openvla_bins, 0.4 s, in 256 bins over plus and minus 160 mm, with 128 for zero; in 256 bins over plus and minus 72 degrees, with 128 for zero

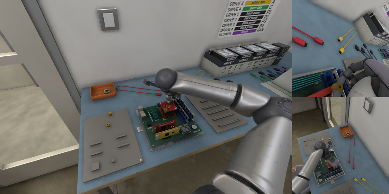R 119 19 602, 0 75 67, 66 -50 56, 4, tips 14 27 90, 17 48 91, 5 37 55, -8 34 49. Base. Head -30 42. Camera 475, 0 -74 -67

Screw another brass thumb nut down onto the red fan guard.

127 130 127 128 193 186 0 128 128 128 128 128 128 128 129 126 128 129 127 128 128 128 128 128
